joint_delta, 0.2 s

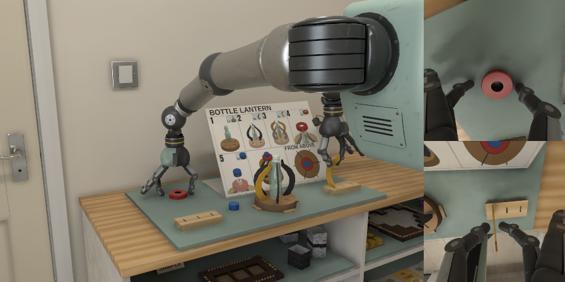R joints 112 36 -126 108 -66 11 -112, 503 -225 118, -3 -5 -100, 0 -100 5, 15, tips 0 -17 145, 23 101 131, 0 16 147, -23 102 129. L joints 87 2 -144 26 -56 45 -163, 722 224 32, 0 0 -100, -39 -92 0, 74, tips 0 47 145, 23 -100 132, 0 -45 147, -23 -102 130. Torso joints 786. Base. Camera -399 685 458, 86 -46 -22, -47 -88 -1

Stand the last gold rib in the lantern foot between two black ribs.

R499500500499501499500495t500503500i500502498m500496500r500500500 L501501502503498498499501t500500500i500497497m500500500r500498499 B500500500
